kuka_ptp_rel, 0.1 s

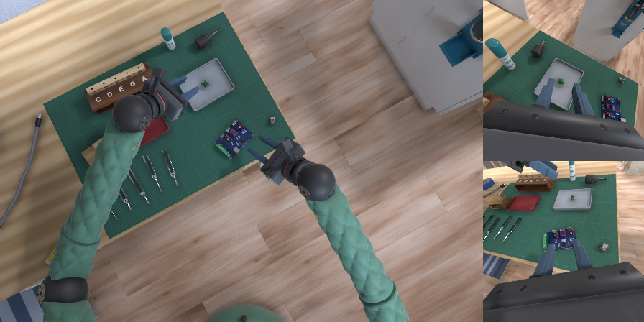R joints 47 2 -51 83 -124 58 -21, 831 313 85, 23 78 -58, 96 -28 0, 35. L joints 27 45 -8 91 -121 64 -14, 905 548 109, 70 -26 -67, -34 -94 0, 35. Torso joints 656. Camera 665 286 1091, 11 5 -99, 39 -92 -1

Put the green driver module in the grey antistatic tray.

END
